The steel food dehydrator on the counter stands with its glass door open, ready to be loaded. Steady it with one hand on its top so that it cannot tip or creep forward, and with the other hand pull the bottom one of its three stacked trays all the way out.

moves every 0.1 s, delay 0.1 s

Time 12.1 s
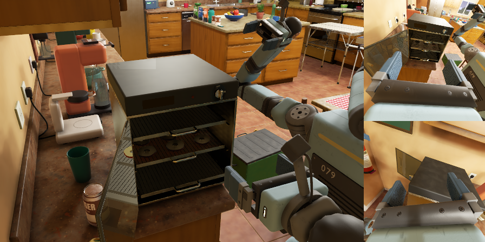C527 R563552504416507447449459576094e572625586 L531577352464507593593502536094e594658283

hold
R497501501500501499500 L499504504500499498500
R492502503499504497460 L498511511501498495460
R485503505498507494460 L497519519503496491460
R480504507498509492460 L496526526503495488460
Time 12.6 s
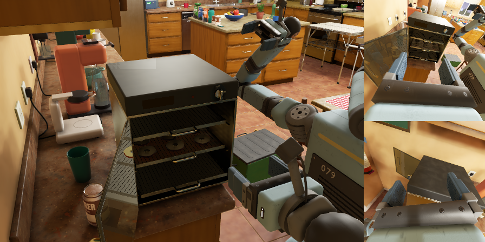C527 R560552505413510451451463579088e573625586 L530581357462508592592494539054e595660283

R477505509497510491460 L495531531503494486477
R475506510497511490460 L495534534504493485500
R474506510497512489460 L495535535505493484500
R475506510497512489473 L495535535504493484500
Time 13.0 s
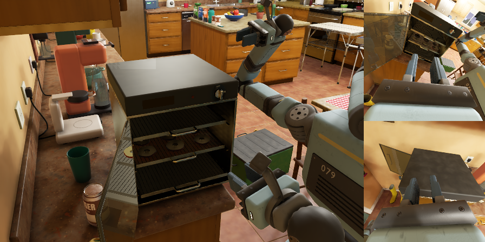C527 R549555510409522465460474588006e576622587 L528596371455512588584471547031e597665284

R475507509497512490500 L495535535504493484500e496510509
R475506510497512490500 L495535535504494484500e494512512
R474506510497512489500 L494535536504494484500e492512514
R475507510497512489500 L494535535504493483500e491512516
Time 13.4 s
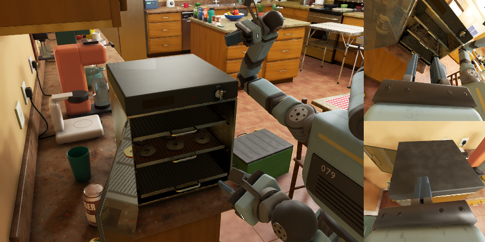C527 R538558514409536481473484595000e583617589 L526611387450519585569450552031e594669289

R476507509497512490500 L496535535504493483500
R476506509496512490500 L495536535504493484500
R475507509496512490500 L494536535504493484500
R476507510497512490500 L494535535504493484500
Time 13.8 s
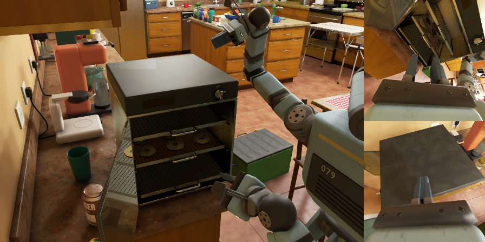C527 R527561518413549495489492599000e589608589 L524627403447527580548431555031e590676298

R476507510497512489500 L494535536504493483500
R476507509497511489500 L495535536504493483500
R476508508497511490500 L495536535504493484500
R477509508497512490500 L494536535504493484500
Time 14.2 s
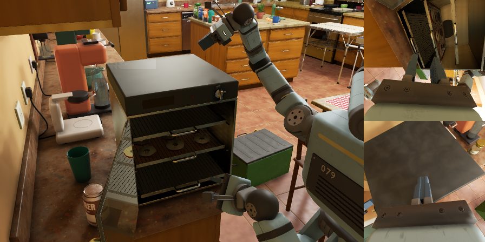C527 R516564523423563507506497600000e594596587 L521643419447536577523419554031e587685313

R477509509497512489500 L493534536504493484500
R477510509497512489500 L493534536504493484500
R478511508497512490500 L492534536504493484500
R479513508497511490500 L491534535504493484500
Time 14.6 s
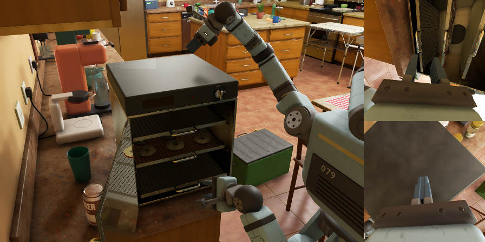C527 R506569527437576517525500597000e594584582 L518658435449544574496413550031e586693329

R481513507497509492500 L490531533503495487500
R484513506498505496500 L490527530501497493500
R488512505 L490520525
R492511503500500500500 L492514519
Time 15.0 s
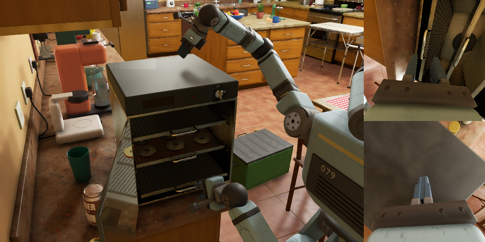C527 R499574529444581519533500594000e591581580 L514670448451549572483414547031e585696342

R496507501 L494508511500500500500e498498507
hold
hold
L501500500
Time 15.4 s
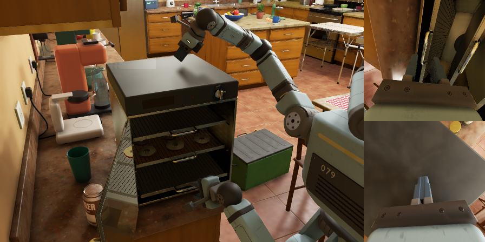C527 R498576530444581519533500594000e591582581 L512672451451549572483413547031e585696344

hold
R500504501
R500510500
R500513500
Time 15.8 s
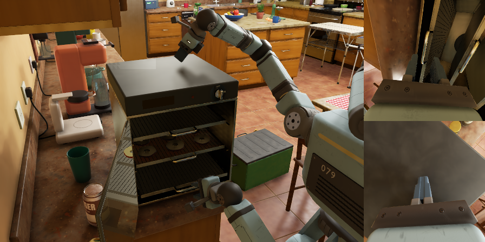C527 R498578530444581519533500594000e590584582 L513672451451549572483413547031e585696344

R500511500
R500509500
hold
hold
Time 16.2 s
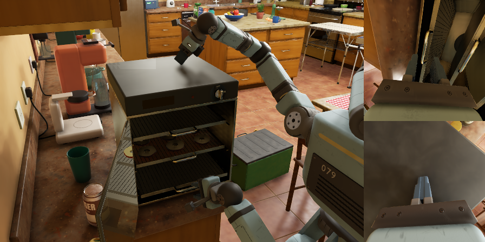C527 R498579530443580520533500594000e590585582 L513672451451549572483413547031e585696344

hold
L494505508
R499510500 L489510515501499499500
L487512518
L487511516500500500500
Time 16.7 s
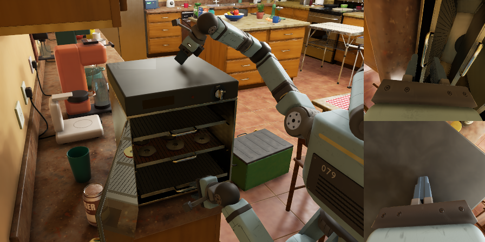C527 R498579530443580520533500594000e590585582 L510675455451549572482413546031e584696349

L490508513
R499509500 L493506509500500500469
L496503505
L498502502
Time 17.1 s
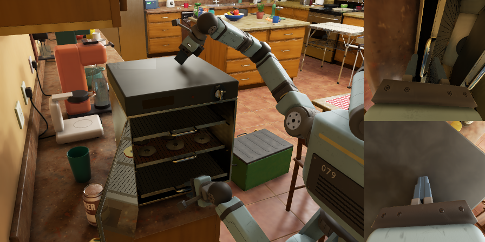C527 R498579530443580520533500594000e590585582 L506678460451549572482413546031e583695352

L499501501
hold
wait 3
L501501498
L503501492
